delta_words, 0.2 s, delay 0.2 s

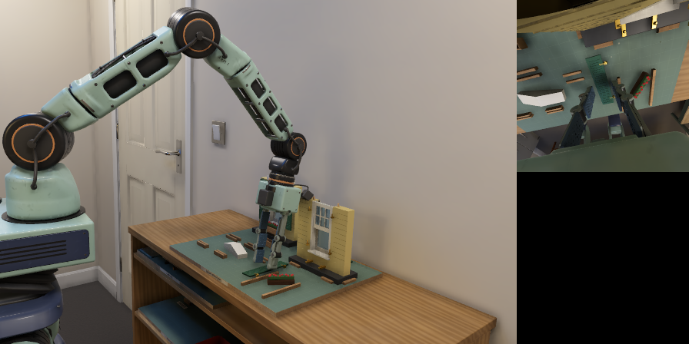R 32 405 1028, -16 98 -14, 64 -1 -77, 40. Base. Camera 451, 1 18 98, 100 -3 0

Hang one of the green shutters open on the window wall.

R down 10 tipaway 0 B500500500
